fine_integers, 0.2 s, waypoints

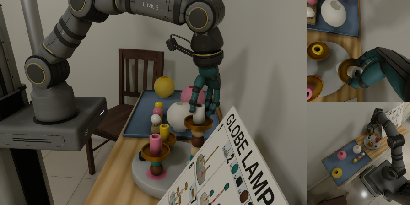R 525 -151 186, -30 -32 -90, 63 64 -44, 40, tips 13 13 104, 18 66 106, 4 66 105. Base. Camera 479 -659 410, -12 92 -38, 99 12 -3
52543,-15131,18580,-10959,-26996,6261,4016,1280,1311,10439,1783,6588,10563,357,6585,10526,0,0,0

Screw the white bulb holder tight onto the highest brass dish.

52409,-15145,18649,-3080,-30095,6946,4044,1275,1322,10440,1785,6567,10561,359,6596,10525,4,-7,1
